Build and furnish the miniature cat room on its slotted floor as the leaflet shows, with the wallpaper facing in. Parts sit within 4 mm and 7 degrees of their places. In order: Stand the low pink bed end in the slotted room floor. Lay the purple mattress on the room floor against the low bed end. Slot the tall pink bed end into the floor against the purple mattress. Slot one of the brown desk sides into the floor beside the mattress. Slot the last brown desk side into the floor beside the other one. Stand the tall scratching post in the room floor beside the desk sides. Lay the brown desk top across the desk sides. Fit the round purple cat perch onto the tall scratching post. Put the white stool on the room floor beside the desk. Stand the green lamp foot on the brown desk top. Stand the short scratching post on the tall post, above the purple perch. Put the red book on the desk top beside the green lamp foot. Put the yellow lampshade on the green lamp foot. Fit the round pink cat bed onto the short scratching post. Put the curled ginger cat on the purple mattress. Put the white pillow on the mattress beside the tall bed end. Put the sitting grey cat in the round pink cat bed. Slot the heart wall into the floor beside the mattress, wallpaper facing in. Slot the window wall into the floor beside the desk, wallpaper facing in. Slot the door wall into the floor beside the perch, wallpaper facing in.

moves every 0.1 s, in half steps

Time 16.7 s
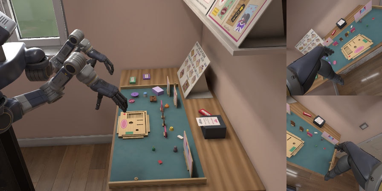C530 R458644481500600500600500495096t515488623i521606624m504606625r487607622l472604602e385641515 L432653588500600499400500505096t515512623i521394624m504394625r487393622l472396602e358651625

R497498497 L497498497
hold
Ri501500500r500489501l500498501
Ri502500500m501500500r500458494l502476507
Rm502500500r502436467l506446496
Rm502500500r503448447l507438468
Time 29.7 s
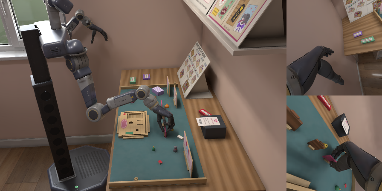C530 R519713529500593462600500501011t515534624i523560625m506559625r490540566l478539559e424698554 L408653741500600500409500458096t515512623i521394624m504394625r487393622l472396602e325651738

Rt500504500i500496500m500496500
Rt500504500i500496500m500496500
Rt500504500i500496500m500496500
Rt500504500i500496500m500496500
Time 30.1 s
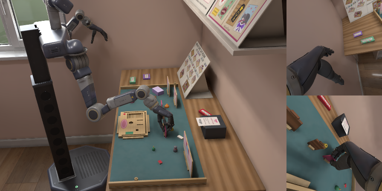C530 R519713529500593462600500501003t515537625i523556625m506555625r490540566l478539559e424698554 L408653741500600500409500458096t515512623i521394624m504394625r487393622l472396602e325651738

Rt500499500i500496500m501500500
Rt500502499i500499500m500499500
Rt500507498i499498499m500498499r500501498l501500499
Rt501509497m500497498r500500497l501500497
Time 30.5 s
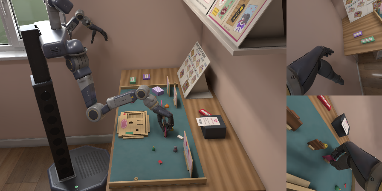C530 R519713529500593462600500501002t515538624i523555625m506555625r490540565l479539559e424698554 L408653741500600500409500458096t515512623i521394624m504394625r487393622l472396602e325651738

R497494500i499497499
R497484500m500496499r500500497
R499474499t500507498m499496499r500500497l501500498
R500470500l501501498
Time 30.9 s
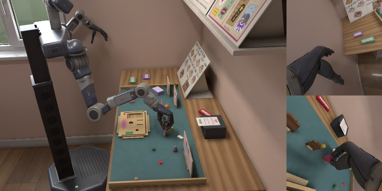C530 R519709530500593462600500501001t515538624i523555626m506554625r490540561l479539556e425697553 L408653741500600500409500458096t515512623i521394624m504394625r487393622l472396602e325651738

R499474499r500500497l500501498
R499478499e506492486
Rr500501498l500501498
R499496499
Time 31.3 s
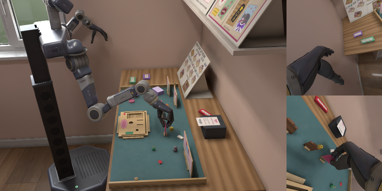C530 R519705530500593462600500501001t515539624i523555626m506554625r490541559l479541553e427696551 L408653741500600500409500458096t515512623i521394624m504394625r487393622l472396602e325651738

hold
Ri500496498r500501499
R496498501
R487498510
R474500522500500503500
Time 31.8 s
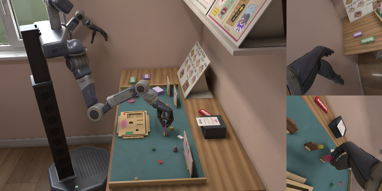C530 R518705530500593462600500501001t515538624i524555625m506555625r490542558l479541553e426696552 L408653741500600500409500458096t515512623i521394624m504394625r487393622l472396602e325651738

R452500540498500507500
R436498555497498508500
R425500566496498510500
R419500572495498513500
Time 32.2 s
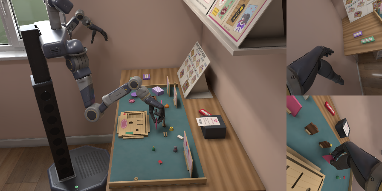C530 R506705541496592460600506502001t515538624i524555625m506555625r490542558l479541553e420700558 L408653741500600500409500458096t515512623i521394624m504394625r487393622l472396602e325651738

R418500573495498513500
R419500572495498513500
R419502572497498514500
R419502572497498514500
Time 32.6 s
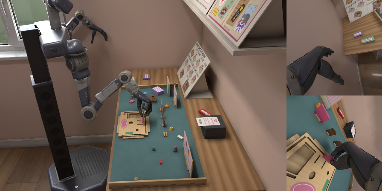C530 R488705557488590457599514504001t515538624i524555625m506555625r490542558l479541553e411704568 L408653741500600500409500458096t515512623i521394624m504394625r487393622l472396602e325651738

R421502570495498513500
R424500565497498511500
R437500552498498510500
R454502539500498508500
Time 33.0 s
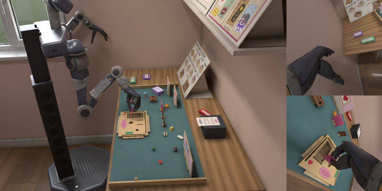C530 R472705571483588455597522505001t515538624i524555625m506555625r490542558l479541553e402705575 L408653741500600500409500458096t515512623i521394624m504394625r487393622l472396602e325651739

R474502522
R487502510498500504500
R494500503
hold
